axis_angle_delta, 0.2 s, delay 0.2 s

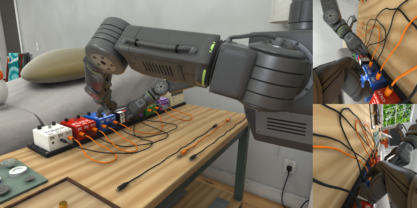R 684 -96 811, 64 0 -77, 0 100 0, 0, tips 15 30 91, 16 46 92, 5 37 56, -8 34 50, -18 34 45. L 703 35 859, 64 0 -77, 1 100 0, 7, tips 15 -25 90, 15 -54 92, 5 -36 62, -8 -34 55, -18 -33 50. Base. Camera -11 616 1135, 59 -77 -25, -79 -61 -1

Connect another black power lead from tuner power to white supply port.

right position: 0.1 -0.1 -0.7; rotation: -0.93 0.21 -0.30 0.2; gripper: 0.0; thumb: 0.0 0.3 -0.2; index: 0.1 -0.4 -0.2; middle: 0.0 0.0 0.0; ring: 0.0 0.0 0.0; little: 0.0 0.0 0.0
left position: 0.2 -2.3 0.0; rotation: -0.57 -0.82 -0.02 0.6; gripper: 0.7; thumb: 0.0 -0.1 0.0; index: 0.0 0.1 0.0; middle: 0.0 0.0 -0.1; ring: 0.0 0.0 0.0; little: 0.0 0.0 0.0
base: 0.0 0.0 0.0
